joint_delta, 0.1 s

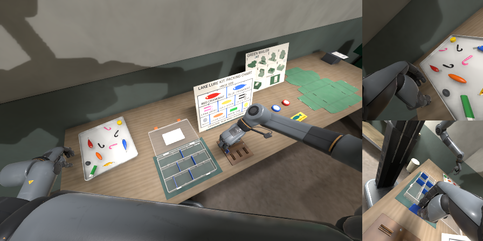R joints 42 65 -71 86 -62 68 70, 422 -189 115, -2 3 -100, -53 85 3, 0, tips 16 39 123, 24 53 125, 6 53 124, -13 42 57. L joints -43 26 24 117 30 -46 15, 282 572 98, 4 2 -100, -87 -50 -4, 34, tips 17 -21 123, 26 -72 124, 6 -72 124, -13 -40 66. Torso joints 804. Base. Head 6 54. Camera 123 8 729, 58 6 -81, 10 -99 0

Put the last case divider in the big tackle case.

R486500490573479461551500t501514495i499492497m500494497r500500500 L500500500500500500500501t500500500i500500500m500500500r500500500 B500500500
